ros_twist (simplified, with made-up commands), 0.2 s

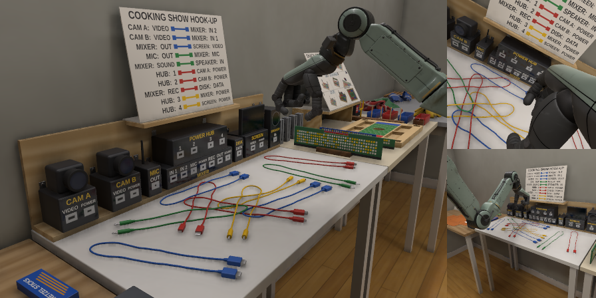R 678 -14 244, 1 16 -99, 97 -25 -3, 34, tips 21 18 138, 22 89 132, 8 53 90, -13 48 80. Base. Camera 376 902 426, 47 -84 -27, -87 -49 -1

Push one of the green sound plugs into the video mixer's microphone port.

twist: {linear: {x: 0.124, y: 0.141, z: -0.124}, angular: {x: 0.19, y: -0.07, z: -0.35}}
gripper: {position: 0.025}
thumb: {thumb_x: 0.006, thumb_y: 0.029, thumb_z: -0.014}
index: {index_x: -0.002, index_y: -0.008, index_z: 0.002}
middle: {middle_x: 0.000, middle_y: 0.000, middle_z: 0.000}
ring: {ring_x: 0.000, ring_y: 0.000, ring_z: 0.000}
cmd_vel: {linear: {x: 0.000, y: 0.000}, angular: {z: 0.00}}
